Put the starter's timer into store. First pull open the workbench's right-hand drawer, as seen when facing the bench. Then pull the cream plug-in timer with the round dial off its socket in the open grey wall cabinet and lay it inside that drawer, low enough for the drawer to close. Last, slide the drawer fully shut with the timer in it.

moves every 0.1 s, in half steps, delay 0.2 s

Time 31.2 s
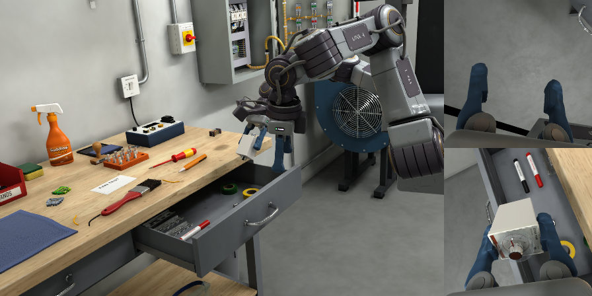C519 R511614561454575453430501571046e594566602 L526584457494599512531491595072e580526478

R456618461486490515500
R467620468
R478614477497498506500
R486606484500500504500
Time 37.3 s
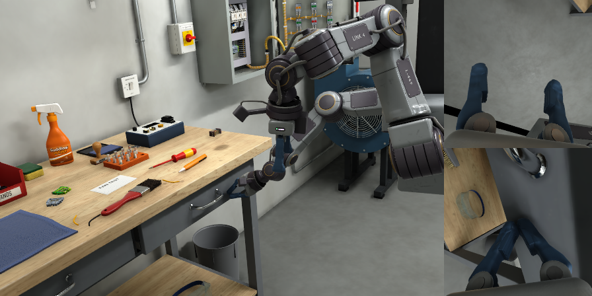C519 R492664593418550526459415532000e580593588 L526584457494599512531491595072e580526478

hold
R496502504
hold
hold
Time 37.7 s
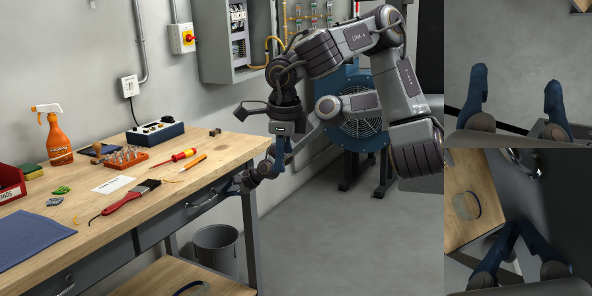C519 R489664596418550527459415532000e580595586 L526584457494599512531490595072e580526478

hold
R504498496
R515496488
R538490470
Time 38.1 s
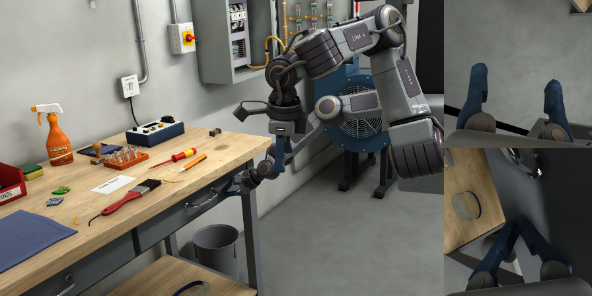C519 R489664596418550527459415532000e580595586 L526584457494599512531490595072e580526478

R557484456500500498510
R572476448496500496509
R577466444493500489526
R578452448486500482500
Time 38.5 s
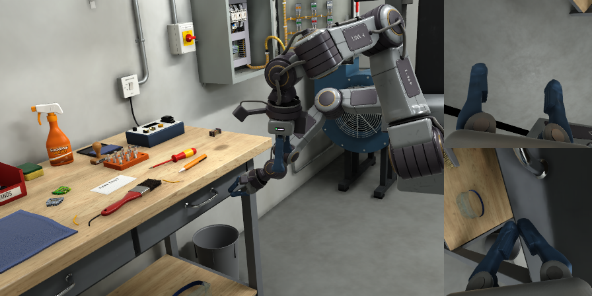C519 R495662591418550527458415532000e581590589 L526584457494599512531490595072e580525478

R578440452481502474540
R577432456477502469537
R577428458476502465540e536420522
R577428460476502465540
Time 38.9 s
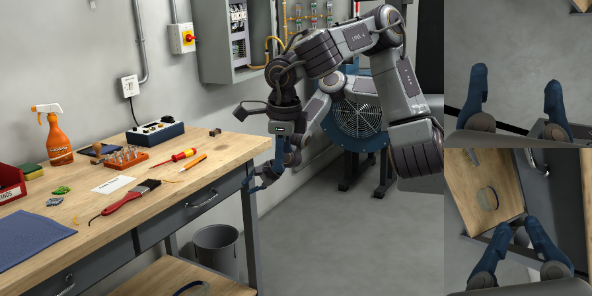C519 R509653582424561522450423539021e585578596 L526584457494599512531490595072e580525478

R572434464478502465538
R558448470481502472500
R538464480486502480500
R521480488493500489500
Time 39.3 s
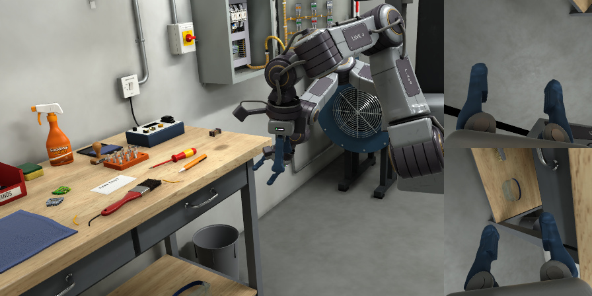C519 R522641575438577513437441549056e591565599 L526584457494599512531490595072e580525478

R509492495497500494500
hold
hold
hold
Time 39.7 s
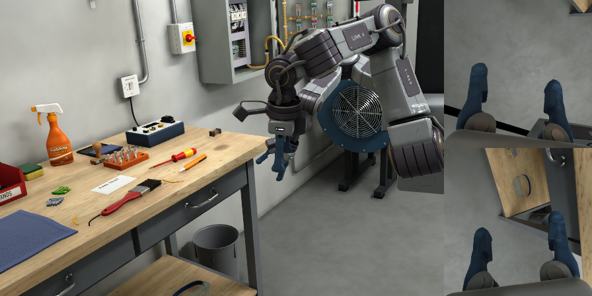C519 R526638573443582510433447552072e594561600 L526584457494599512531490595072e580525479

hold
hold
hold
R500502500
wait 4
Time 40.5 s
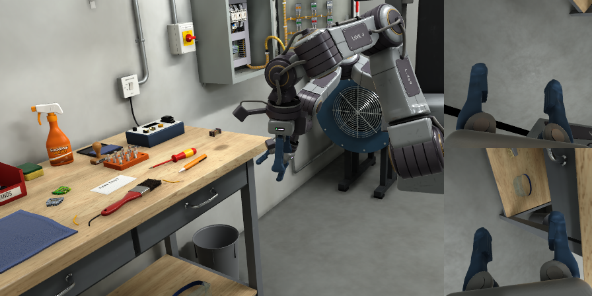C519 R526638573444582510433448552072e594561600 L526584457494599512531490595072e580525479

hold
hold
hold
hold
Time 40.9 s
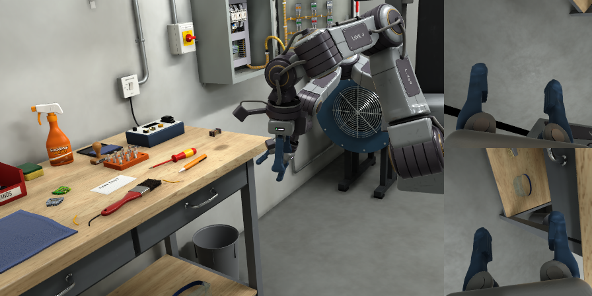C519 R526638573444582510433448552072e594561600 L526584457494599512531490595072e580525479

hold
hold
hold
hold
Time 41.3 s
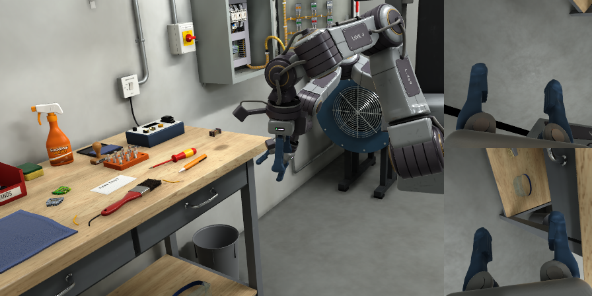C519 R526638573444582510433448552072e594561600 L526584457494599512531490595072e580525479

done
